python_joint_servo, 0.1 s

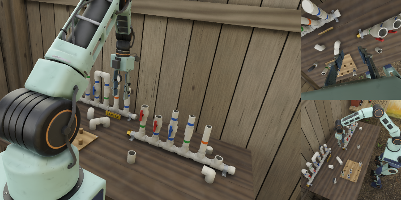R joints -4 38 21 80 -15 65 36, 569 175 226, -1 -1 -100, -13 -99 1, 56. Torso joints 394. Base. Camera -177 -302 564, 85 36 -37, 43 -89 12
arm.servo_j([-0.076, 0.670, 0.375, 1.405, -0.264, 1.127, 0.629])
arm.gripper.move(0.056)
torso.move(0.394)
base.move(0.000, 0.000, 0.000)

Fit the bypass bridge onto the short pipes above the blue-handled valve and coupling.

arm.servo_j([-0.191, 0.719, 0.331, 1.376, -0.251, 1.092, 0.855])
